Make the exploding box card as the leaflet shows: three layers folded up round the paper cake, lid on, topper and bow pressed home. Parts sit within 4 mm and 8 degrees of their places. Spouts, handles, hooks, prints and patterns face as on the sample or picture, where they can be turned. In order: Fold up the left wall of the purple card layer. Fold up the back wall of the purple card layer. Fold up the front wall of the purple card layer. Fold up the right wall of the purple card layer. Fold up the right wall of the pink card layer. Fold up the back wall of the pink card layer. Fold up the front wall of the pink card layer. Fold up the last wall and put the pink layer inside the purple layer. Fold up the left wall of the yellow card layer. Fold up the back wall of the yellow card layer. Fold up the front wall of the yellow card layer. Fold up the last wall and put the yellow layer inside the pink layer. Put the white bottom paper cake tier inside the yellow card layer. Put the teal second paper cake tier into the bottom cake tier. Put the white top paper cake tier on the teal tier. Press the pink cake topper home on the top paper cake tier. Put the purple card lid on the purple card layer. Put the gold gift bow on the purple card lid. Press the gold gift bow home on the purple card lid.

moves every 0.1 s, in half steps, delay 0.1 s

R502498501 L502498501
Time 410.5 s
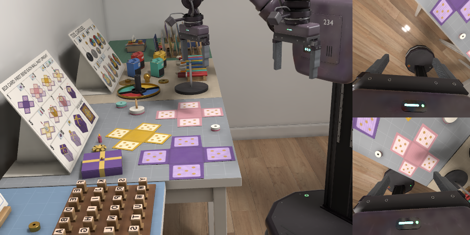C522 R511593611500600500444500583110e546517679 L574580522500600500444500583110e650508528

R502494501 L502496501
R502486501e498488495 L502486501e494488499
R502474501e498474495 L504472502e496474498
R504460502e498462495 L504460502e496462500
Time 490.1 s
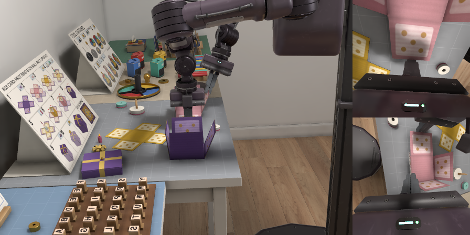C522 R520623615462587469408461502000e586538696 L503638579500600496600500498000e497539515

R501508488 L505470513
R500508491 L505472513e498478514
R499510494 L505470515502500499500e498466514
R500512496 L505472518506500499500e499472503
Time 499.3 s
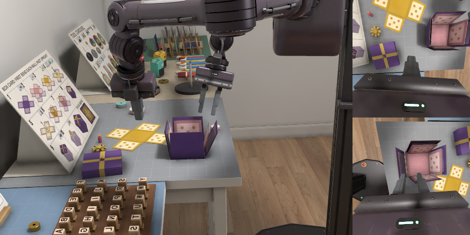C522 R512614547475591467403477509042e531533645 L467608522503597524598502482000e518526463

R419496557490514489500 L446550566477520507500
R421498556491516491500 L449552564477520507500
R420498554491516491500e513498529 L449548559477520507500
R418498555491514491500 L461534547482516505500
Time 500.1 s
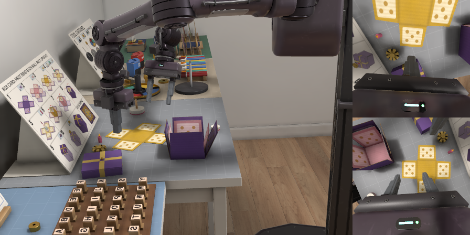C522 R475613572480589459406495533055e535536656 L449624542500600498592500461000e499528495

R442536541495510494500 L502498499
R468540525496506497500
R491536509
R503520501
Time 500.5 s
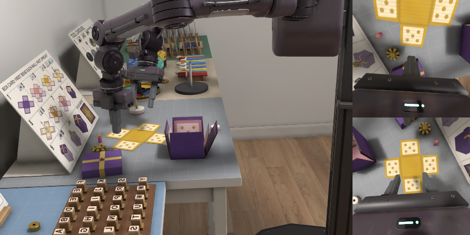C522 R464621579482588457408500539055e535540653 L449624542499600498592500461000e499528495

hold
hold
hold
R501512497 L503510501
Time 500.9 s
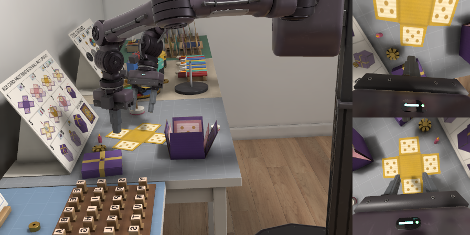C522 R464623579481588457408500539055e535541653 L449624542499600498592500461000e499528495

R500528491e494512479 L503526501
R497550481e491522464 L504550498
R494562474e490532454 L503566496
R497560481 L502558499
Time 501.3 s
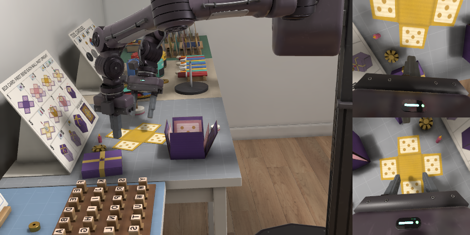C522 R463631576482589457408500539055e533545647 L449633542500600498592500461000e499533497

R498542492 L504538503
R502524499 L504520504
R504512500 L506510504
R504506503
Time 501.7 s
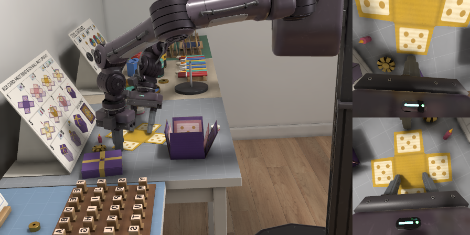C522 R462639574481588457408500539055e533549644 L449640542499600498592500461000e499536499

hold
hold
L505502506
R504508503 L506500508
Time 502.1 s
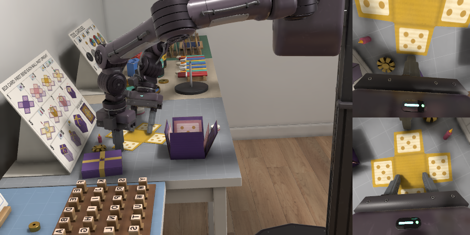C522 R462639574481588457408500539055e533549644 L449640542499600498592500461000e499537499

L508500512500500500500
L508500512
L506500512
L506498512
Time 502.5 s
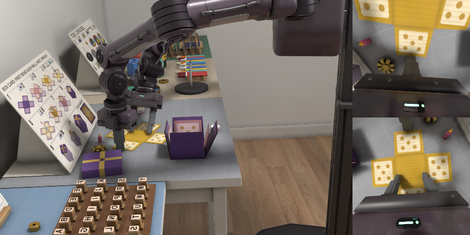C522 R462639574481588457408500539055e533549644 L450640543499600497592500461000e499537499

L507498514
L507496514
R502508499 L506492512
L506488512
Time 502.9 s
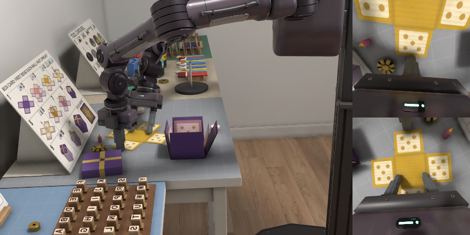C522 R463639574482589457408500539055e533549644 L450640543498600497592500462000e498536500

L507484514
R503508496 L508480516
L509478518
L509478518
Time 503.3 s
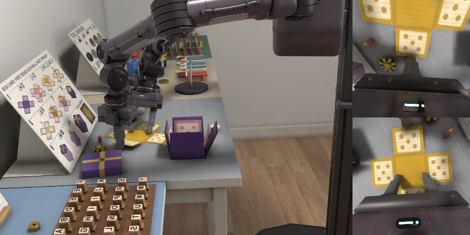C522 R463639574482589458408500539055e533549644 L450636544498600497592500461000e498535499

L510476520
L511478521
L509488518
hold
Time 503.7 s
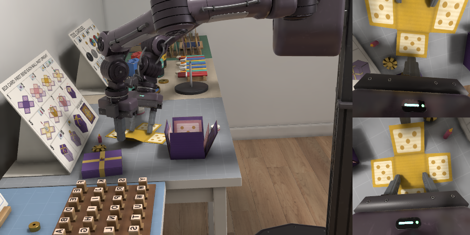C522 R463639574481589457408500539055e533549643 L451632546498600497592500461000e498533499

L505500506
hold
hold
L506494512505500497500
